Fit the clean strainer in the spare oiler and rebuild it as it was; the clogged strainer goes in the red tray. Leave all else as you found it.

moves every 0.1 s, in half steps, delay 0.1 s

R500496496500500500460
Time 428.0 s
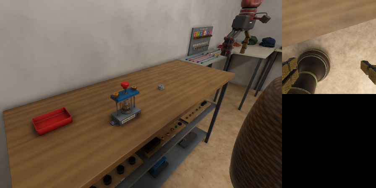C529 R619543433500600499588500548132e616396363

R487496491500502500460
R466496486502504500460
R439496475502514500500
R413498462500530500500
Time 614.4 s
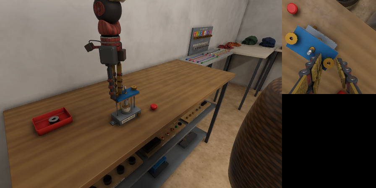C529 R474567371500600500493500400034e541420340

R504496498500380500500
R504496498500380500500
R504496500500382500500
R502496500502382500500
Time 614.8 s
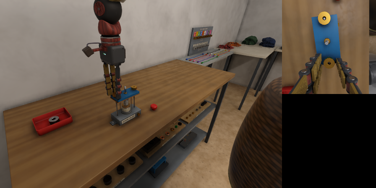C529 R474567371500600500573500431034e541420340

R502496500502380500500
R504496498500380500500
R504496500500382500500
R504496500500382500500
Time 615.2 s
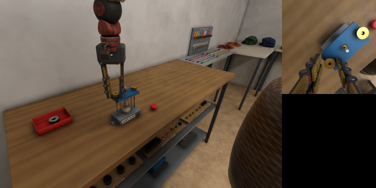C529 R474567371500600500597500525034e541420340

R502496500500380500500
R502496500500380500500
R502496500502382500500
R504496500502382500500
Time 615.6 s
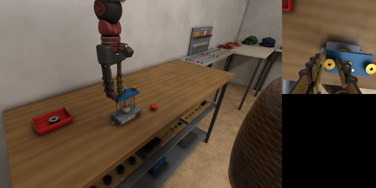C529 R474567371500600500551500586034e541420340

R504496498502380500500
R504496498500380500500
R502496500500380500500
R502498500500382500500
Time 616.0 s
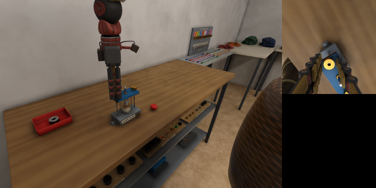C529 R474567371500600500464500593034e541420340

R502498500502390500476
R504496500502430500500
R504494498500474500500
hold
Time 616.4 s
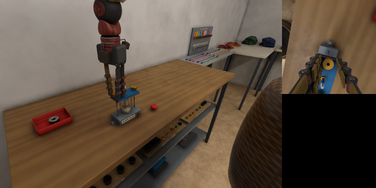C529 R474567371500600500410500545034e541420340

hold
hold
hold
hold
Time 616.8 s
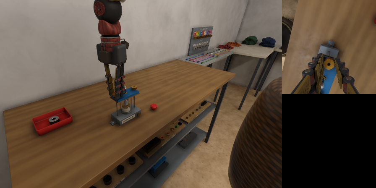C529 R474567371500600500410500543025e541420340

hold
hold
R502496500500508500500
R502496500500550500500
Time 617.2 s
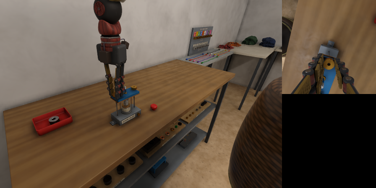C529 R474567371500600500410500543024e541420340

R502496500500594500500
R502496500500616500500
R502496500500620502500
R502496500500620502500
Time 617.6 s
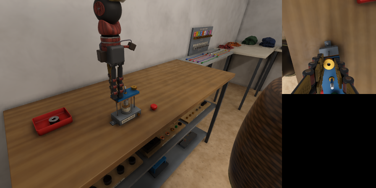C529 R474567371500600500449500586024e540420340

R502496498500618502500
R502496498500618502500
R502496498500620502500
R502496498500620502500
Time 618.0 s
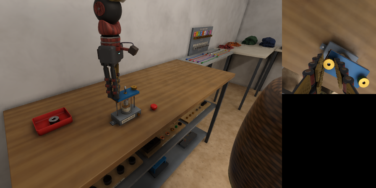C529 R474567371500600500535500594024e540420340

R502496498500620502500
R502496496500620502500
R502496496500618502500
R500496496498618502500
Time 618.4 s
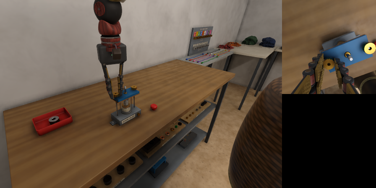C529 R475567371500600501595499530024e540420340

R500496496498620502500
R500496496500620502500
R500496496500618502500
R500496498500618504500
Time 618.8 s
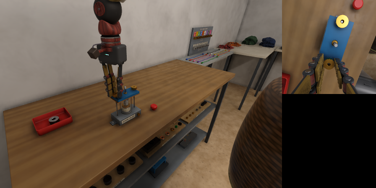C529 R475567371501600500583499445024e540420340

R498496498500620504500
R498496498500620504500
R498496498500612502510
R498496498500570502500
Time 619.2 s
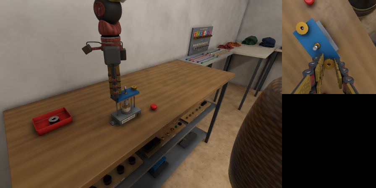C529 R475567371501600500509500400024e540420340

hold
hold
R502498500500500502500
hold
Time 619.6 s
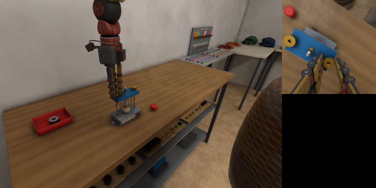C529 R474567371500600500478500402034e540420340

hold
hold
hold
R502496498
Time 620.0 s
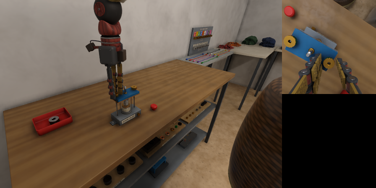C529 R474567371500600500478500403034e541420340

hold
hold
hold
R504496500500454500500
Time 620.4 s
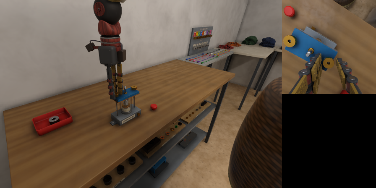C529 R474567371500600500478500403034e540420340

R504496500500408500500
R504496500500390500500
R502496500502390500500
R502496498502390500500
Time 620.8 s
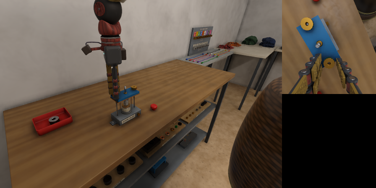C529 R474567371500600500541500409034e541420340

R504496498500390500500
R504496500500388500500
R504496502500388500500
R502496500500390500500
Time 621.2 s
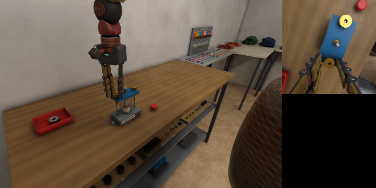C529 R474567371500600500595500470034e541420340

R502496500500390500500
R502496498500390500500
R504496498500390500500
R504496500502390500500
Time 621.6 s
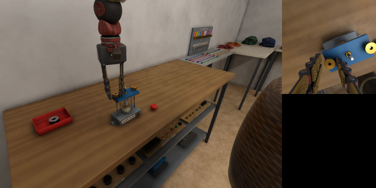C529 R474567371500600500581500558034e541420340

R504496500502390500500
R502496500500390500500
R502496500500390500500
R502496500500390500500
